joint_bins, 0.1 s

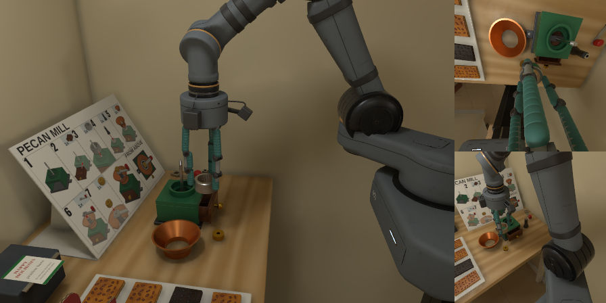R joints 41 -44 21 110 -14 57 -62, 516 -79 159, 0 1 -100, 76 -65 -1, 54. Torso joints 808. Camera 361 590 544, 14 -90 -42, -99 -16 0

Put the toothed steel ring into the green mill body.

126 137 134 107 120 148 104 90 128
